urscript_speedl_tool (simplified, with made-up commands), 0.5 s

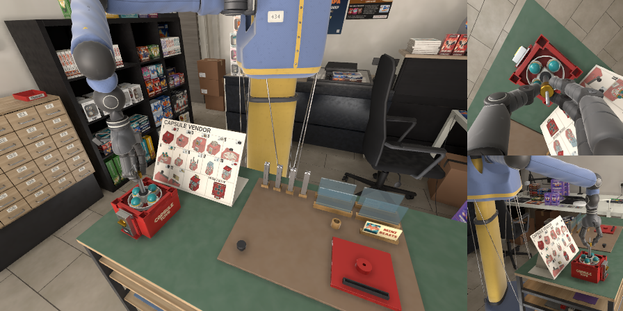R -341 439 572, 0 100 2, -13 -2 99, 12, tips 0 -18 175, 15 17 177, -15 17 177. Base. Camera 650, -1 55 84, 100 2 0

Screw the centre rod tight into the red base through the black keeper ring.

speedl(in_tool([0.005, 0.003, 0.000, -0.01, -0.03, 1.76]), a=5)
rq_move(255)
set_thumb([0.000, 0.000, 0.000])
set_index([0.000, 0.000, 0.000])
set_middle([0.000, 0.000, 0.000])
set_base([0.000, 0.000, 0.000])
